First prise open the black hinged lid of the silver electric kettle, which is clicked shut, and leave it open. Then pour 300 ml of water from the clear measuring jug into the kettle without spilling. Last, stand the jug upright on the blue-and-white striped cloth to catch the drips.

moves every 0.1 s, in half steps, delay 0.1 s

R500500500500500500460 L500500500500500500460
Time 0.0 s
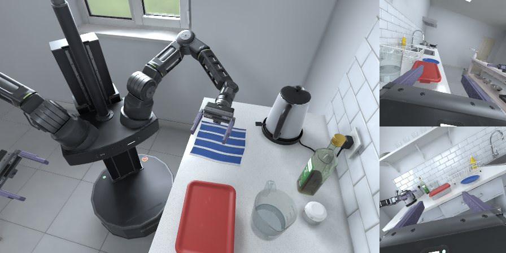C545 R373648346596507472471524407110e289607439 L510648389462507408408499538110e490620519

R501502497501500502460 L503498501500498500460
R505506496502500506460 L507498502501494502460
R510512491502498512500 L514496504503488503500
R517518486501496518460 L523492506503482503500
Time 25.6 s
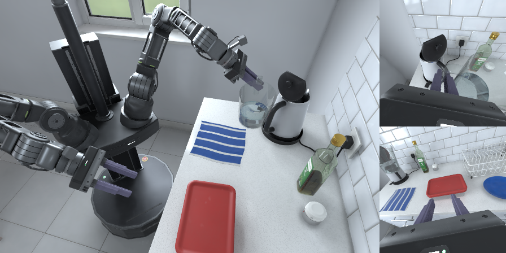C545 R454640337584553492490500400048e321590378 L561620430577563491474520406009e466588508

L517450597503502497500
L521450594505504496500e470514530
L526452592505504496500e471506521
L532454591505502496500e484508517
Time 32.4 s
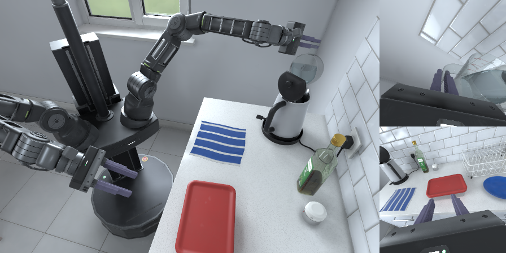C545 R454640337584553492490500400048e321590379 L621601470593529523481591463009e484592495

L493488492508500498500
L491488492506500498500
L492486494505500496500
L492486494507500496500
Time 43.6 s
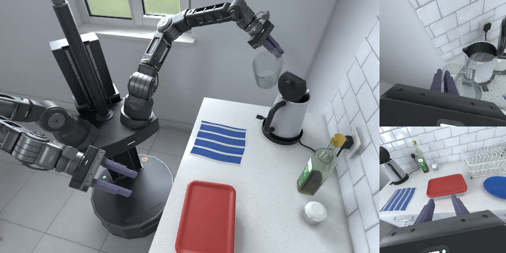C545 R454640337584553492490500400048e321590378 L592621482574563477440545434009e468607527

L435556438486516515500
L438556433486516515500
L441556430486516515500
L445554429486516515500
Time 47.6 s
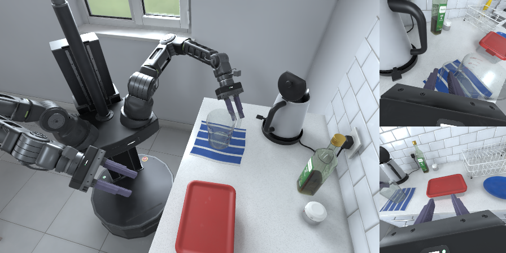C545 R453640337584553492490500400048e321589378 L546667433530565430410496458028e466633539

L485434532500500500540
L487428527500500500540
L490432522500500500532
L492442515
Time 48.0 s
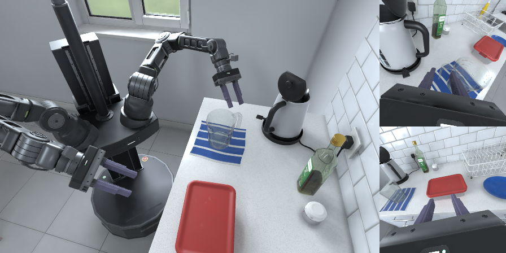C545 R453640337584553492490500400048e321589378 L543653440531565430410497457047e461631541

L495460510
L496476508
L497488503
hold
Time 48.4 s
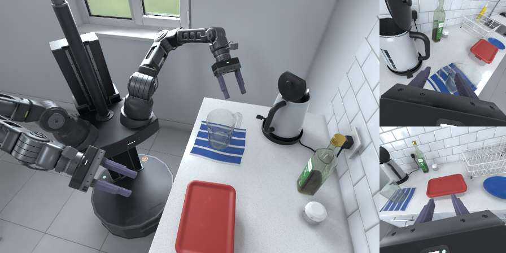C545 R453640337584553492490500400048e321589378 L542644443530565430410496457070e460628540

hold
hold
hold
hold
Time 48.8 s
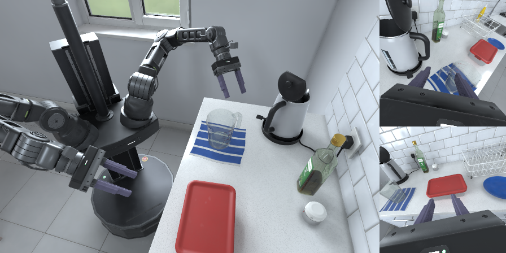C545 R453640337584553492490500400048e321589378 L542643443530565430410496457070e460628540

L500500500
L502500499
hold
hold
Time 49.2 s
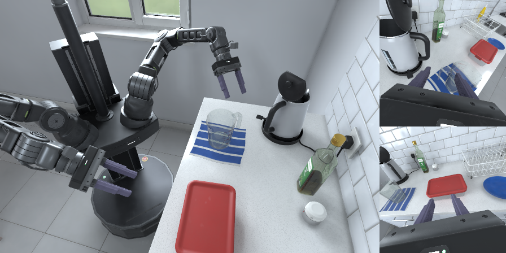C545 R453640337584553492490500400048e321589378 L542643443530565430410496457070e460628540

hold
hold
hold
hold
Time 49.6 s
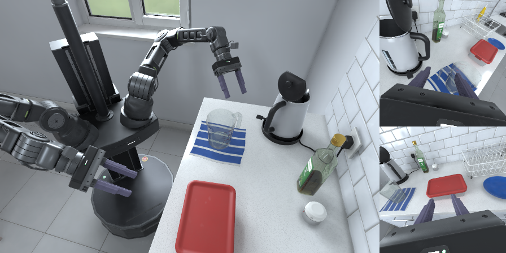C545 R453640337584553492490500400048e321589378 L543643443530565430410496457070e460628540

hold
hold
hold
hold
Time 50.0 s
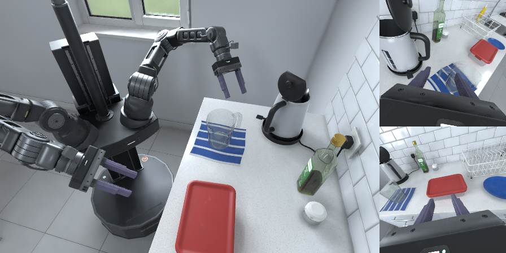C545 R453640337584553492490500400048e321589378 L543643443530565430410496457070e460628540

hold
hold
hold
hold
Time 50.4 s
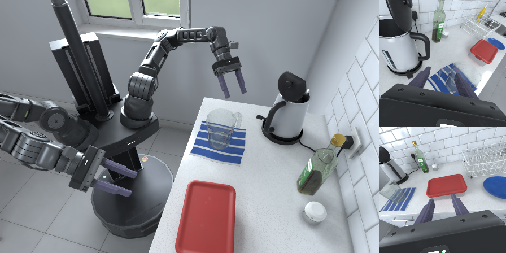C545 R453640337584553492490500400048e321589378 L543643443530565430410496457070e460628540

hold
hold
hold
hold
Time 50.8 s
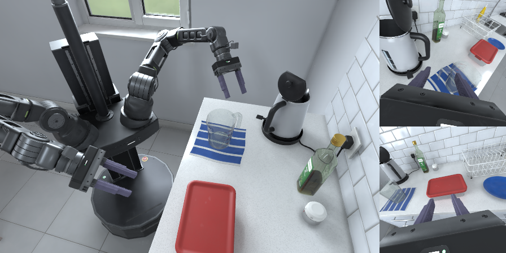C545 R453640337584553492490500400048e321589378 L543643443530565430410496457070e460628540

done
